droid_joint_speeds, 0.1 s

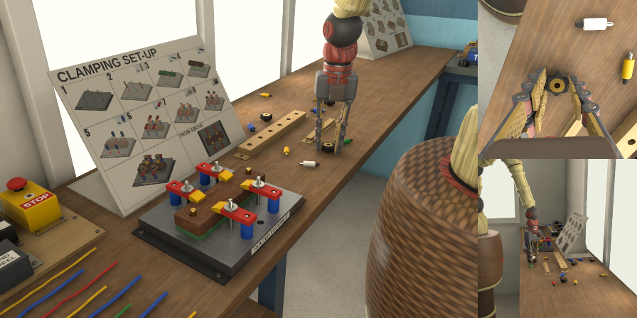R joints 23 6 45 108 1 21 -149, 416 -161 28, 0 0 -100, 81 59 0, 31. Torso joints 263. Base. Camera 7 630 460, 59 -65 -49, -75 -67 -1

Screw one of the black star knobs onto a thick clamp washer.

[0.00, -0.07, -0.04, 0.04, 0.00, 0.07, 0.00, 0.83, 0.000, 0.000, 0.000, 0.00]
